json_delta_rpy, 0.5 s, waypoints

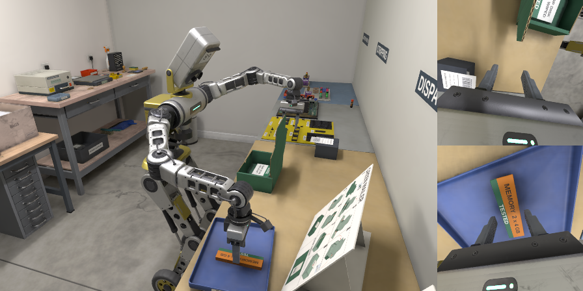R 493 -522 861, 0 0 -100, 6 -100 0, 59. L 513 234 1003, -2 -10 -99, -100 1 2, 50. Base. Camera 700 -1183 1538, -34 84 -42, 93 37 -2

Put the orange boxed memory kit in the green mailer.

{"right": {"position": {"x": 0.2, "y": 0.7, "z": -19.7}, "rotation": {"roll": 0.0, "pitch": -0.1, "yaw": 0.0}}, "left": {"position": {"x": 0.0, "y": 0.1, "z": 0.0}}, "base": {"forward": 0.3, "left": -0.1, "turn_left": 0.0}}
